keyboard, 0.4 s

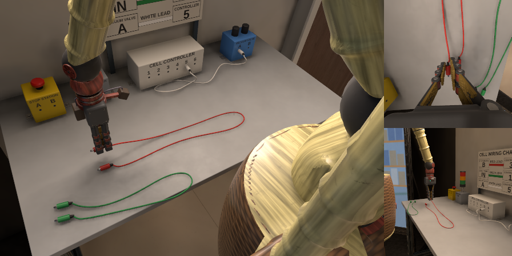R -212 664 540, 0 100 0, 48 0 -88, 13. Base. Camera 729, 5 73 68, 100 -7 0

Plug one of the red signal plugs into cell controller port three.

> d6 r2 w7 e2 x13
